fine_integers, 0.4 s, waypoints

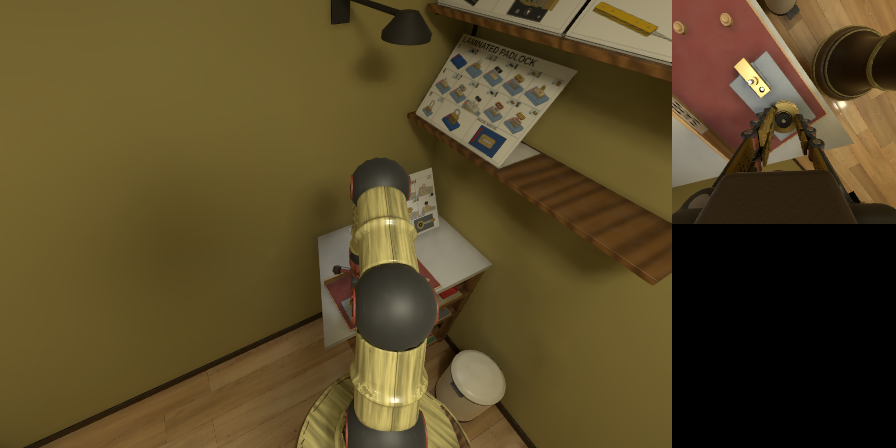R 346 -383 80, 0 0 -100, -51 86 0, 35. Base. Camera 28 123 1084, 45 -54 -71, -77 -64 0
34551,-38321,7986,-8345,30258,5,3503,0,0,0

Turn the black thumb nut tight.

34524,-38372,7993,-20084,24125,40,3506,15,1,2
